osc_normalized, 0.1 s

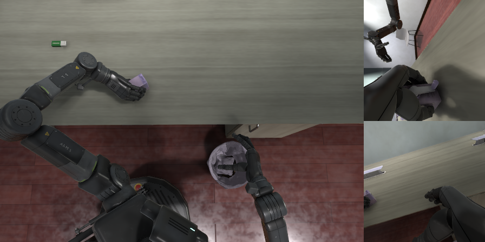R 501 101 890, -39 67 -64, 86 51 1, 96, tips 15 -12 123, 21 106 124, 4 106 125, -13 106 122, -28 102 104. L 351 504 778, 64 -2 -77, 0 100 -2, 40, tips 13 -19 124, 21 -73 126, 4 -74 125, -13 -74 122, -28 -82 109. Camera 328 126 1782, 11 16 -98, 84 -54 0

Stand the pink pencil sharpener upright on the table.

[0.000, 0.000, 0.000, 0.000, 0.000, 0.000, -1.00, 0.000, 0.000, 0.000, 0.000, 0.000, 0.000, 0.000, 0.000, 0.000, 0.000, 0.000, 0.000, 0.000, 0.000, 0.000, 0.000, 0.000, 0.000, 0.000, 0.000, 0.000, 0.44, -0.012, 0.094, 0.013, 0.004, -0.044, 0.006, 0.001, -0.025, 0.012, 0.006, -0.013, 0.000, 0.000, 0.000, 0.000]
